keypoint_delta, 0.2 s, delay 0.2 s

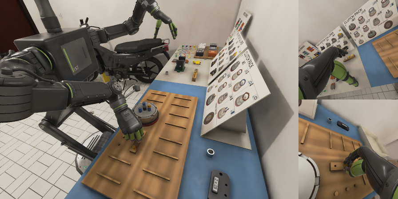R -79 460 351, 7 99 -9, 60 -11 -79, 5, tips 15 33 124, 24 54 126, 6 53 125, -10 41 62, -21 40 56. L 80 189 863, 0 100 0, -97 0 24, 96, tips 15 12 123, 21 -106 124, 4 -106 125, -13 -107 122, -28 -104 102. Base. Camera 505, -4 60 80, 100 7 0

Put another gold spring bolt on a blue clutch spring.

R501452533504499497504500511t502516495i497488496m500492496r500501497l500501497 L499500500501499500501499500 B500500500
